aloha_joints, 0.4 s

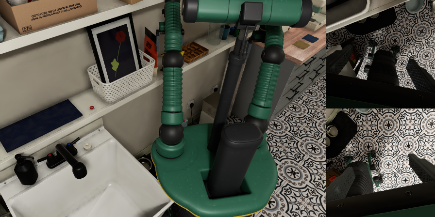R joints 27 27 9 55 -4 99 -20, 498 -375 237, 0 0 -100, 0 -100 0, 110. L joints -8 36 0 28 0 115 8, 534 126 286, 0 0 -100, 0 -100 0, 110. Torso joints 667. Base. Camera -702 408 1034, 71 -16 -68, -17 -98 5
[-0.148, 0.631, 0.000, 0.496, -0.001, 2.013, 0.147, 1.00, 0.472, 0.463, 0.153, 0.953, -0.069, 1.730, -0.346, 1.00, 0.667, 0.000, 0.000, 0.000]

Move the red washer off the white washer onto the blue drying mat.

[-0.029, 0.343, 0.007, 1.079, 0.000, 1.715, -0.116, 0.44, 0.472, 0.462, 0.153, 0.954, -0.069, 1.730, -0.345, 1.00, 0.667, 0.000, 0.000, 0.000]
